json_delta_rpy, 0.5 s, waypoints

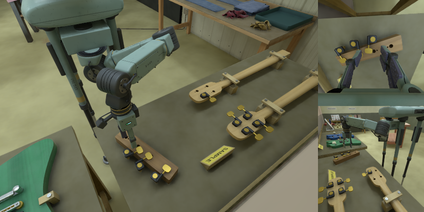R 640 8 127, 8 1 -100, -99 -6 -8, 50. Base. Camera 1001 -50 665, -62 30 -73, 45 89 -1

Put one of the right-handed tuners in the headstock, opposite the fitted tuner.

{"arm": {"position": {"x": 5.0, "y": -25.3, "z": -28.4}, "rotation": {"roll": -0.5, "pitch": 4.7, "yaw": -0.2}}, "base": {"forward": -0.1, "left": -0.1, "turn_left": 0.0}}
